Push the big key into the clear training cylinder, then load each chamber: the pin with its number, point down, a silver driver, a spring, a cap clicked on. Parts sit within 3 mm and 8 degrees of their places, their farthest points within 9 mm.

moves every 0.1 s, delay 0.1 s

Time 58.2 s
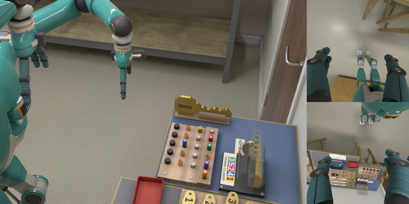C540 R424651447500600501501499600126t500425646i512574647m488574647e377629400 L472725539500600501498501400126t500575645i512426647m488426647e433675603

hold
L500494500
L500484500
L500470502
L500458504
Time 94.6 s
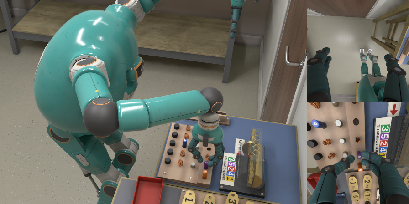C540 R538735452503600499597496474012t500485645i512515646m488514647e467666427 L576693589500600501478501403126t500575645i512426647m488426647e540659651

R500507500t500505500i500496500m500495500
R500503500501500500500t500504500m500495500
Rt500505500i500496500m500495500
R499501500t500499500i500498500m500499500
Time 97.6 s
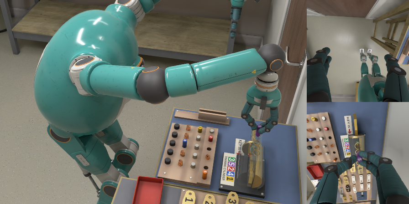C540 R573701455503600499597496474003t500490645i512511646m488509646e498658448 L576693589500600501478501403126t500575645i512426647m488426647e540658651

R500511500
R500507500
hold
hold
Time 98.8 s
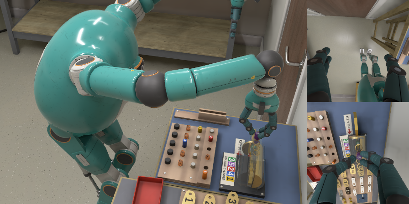C540 R573705455503600499597496474011t500486645i512515647m488513647e498659447 L576693589500600501478501403126t500575645i512426647m488426647e540658651

R500499500t500498500
R498495502
R494490506
R485490514
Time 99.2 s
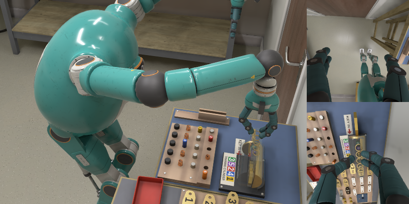C540 R572703455504600499597496474014t500484645i512515647m488515647e497658447 L576693589500600501478501403126t500575645i512426647m488426647e540658651

R475494523500500501500e485491492
R469502529e481493489
R466511532501500502500e481497488
R467520532e485501489
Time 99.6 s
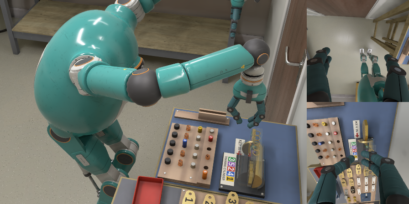C540 R562702466503600499597497474015t500484645i512515647m488515647e489655442 L576693589500600501478501403126t500575645i512426647m488426647e540659651

R469528530501501502500e490504491
R473534526501500502500e493506492
R477539521501500502500
R483541515502500502500
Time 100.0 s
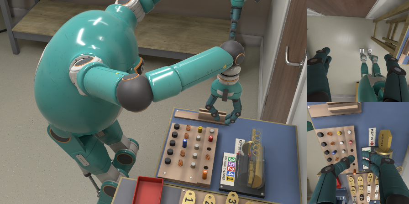C540 R549715478500600499597499474015t500484645i512515647m488515647e486658439 L576693589500600501478501403126t500575645i512426647m488426647e540658651

R489540510501500502500
R495533506
R498525503
R499514501501500500500
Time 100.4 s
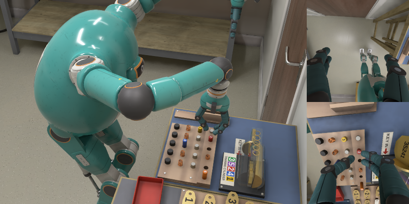C540 R545732482498600500596502474015t500484645i512515647m488515647e488663437 L576693589500600501478501403126t500575645i512426647m488426647e540659651

R500506500
hold
hold
hold
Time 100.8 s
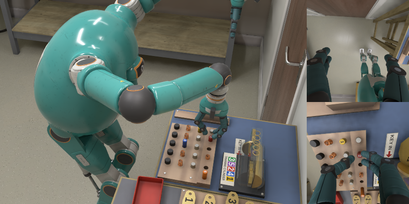C540 R545733482498600501596502474015t500484645i512515647m488515647e488663437 L576693589500600501478501403126t500575645i512426647m488426647e540659651

R500505499
R500510499
R500512500t500504499i500497499m500497499e502501501
R500510500t500503500i500497500m500497500
R500506500t500505500i500495500m500495500
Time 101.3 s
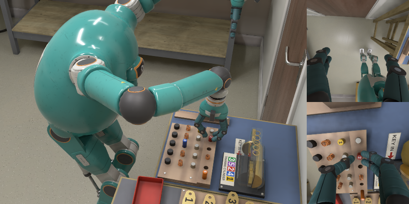C540 R545737482498600501596502474012t500485645i512514646m488514646e488664437 L576693589500600501478501403126t500575645i512426647m488426647e540659651

R500503500t500504500
R500502500t500504500i500495500m500496500
Rt500501500i500499500m500499500
Rt500503499i500498499m500497499
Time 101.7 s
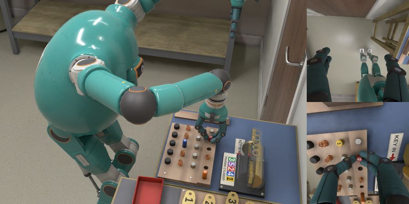C540 R545738482499600501596502474006t500489646i512511647m488511647e488665437 L576693589500600501478501403126t500575645i512426647m488426647e540659651

R500499500t500506497i500496498m500495498
R500494499
R500488499t500507497i500495498m500494498
R501480498i500495498
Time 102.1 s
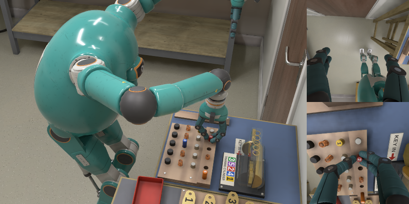C540 R545737482498600501596502474004t500490645i512510646m488511646e488664437 L576693589500600501478501403126t500575645i512426647m488426647e540659651

R503472497
R507462493
R511457488499500499500e496486504
R516456482499500498500e497486505
